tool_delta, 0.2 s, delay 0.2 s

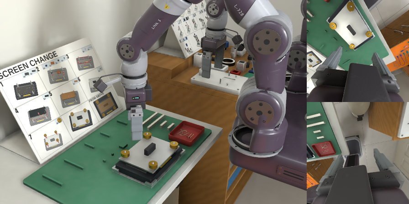R 215 505 1210, 0 100 0, 54 0 84, 94. L -47 518 844, 0 100 0, 15 0 -99, 94. Base. Camera 682, 0 47 88, 100 -1 0

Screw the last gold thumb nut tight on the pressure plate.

done
